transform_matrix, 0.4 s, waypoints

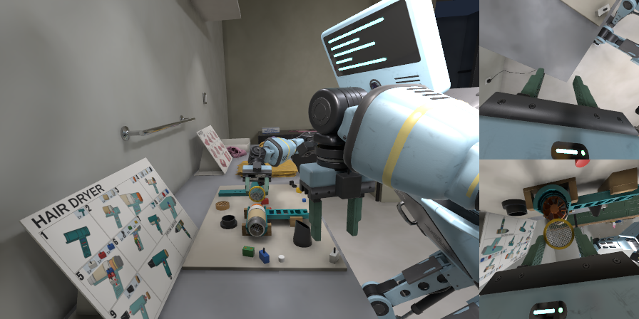R 563 -54 110, -12 91 -39, -99 -15 -5, 57. L 368 340 194, 0 0 -100, -94 -35 1, 58. Base. Camera 441 748 424, 21 -95 -23, -98 -21 -5
right matrix: 0.100 -0.988 -0.116 0.563 -0.382 -0.146 0.912 -0.054 -0.919 -0.047 -0.392 0.110; gripper: 0.057
left matrix: 0.350 -0.937 -0.004 0.368 -0.937 -0.350 -0.003 0.340 0.001 0.005 -1.000 0.194; gripper: 0.058
base: 0.000 0.000 0.000

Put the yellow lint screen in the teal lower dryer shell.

right matrix: 0.048 -0.992 -0.119 0.566 -0.361 -0.128 0.924 -0.050 -0.931 -0.002 -0.364 0.085; gripper: 0.054
left matrix: 0.350 -0.937 -0.004 0.368 -0.937 -0.350 -0.003 0.339 0.001 0.005 -1.000 0.194
